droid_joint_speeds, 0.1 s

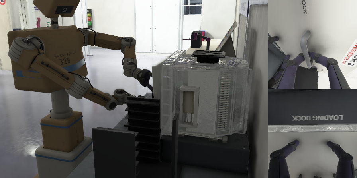R joints 56 -9 -110 48 42 -60 -13, 611 -23 967, 98 -5 -18, 6 100 5, 79, tips 0 -46 146, 0 50 146. L joints 82 16 -111 89 14 -45 -85, 601 -9 1084, 86 -46 -22, 22 -6 97, 0, tips 0 1 142, 0 -11 147. Torso joints 572. Base. Camera 885 -1255 1455, -31 91 -29, 95 32 -2

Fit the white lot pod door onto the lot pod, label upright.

[-0.01, -0.07, 0.08, -0.18, -0.14, 0.12, 0.08, 0.36, 0.000, 0.000, 0.000, 0.000, -0.010, 0.009, -0.01, -0.02, 0.01, -0.12, -0.03, 0.09, 0.02, 1.00, 0.000, 0.014, 0.005, 0.000, -0.015, 0.008, 0.000, 0.000, 0.000, 0.00]
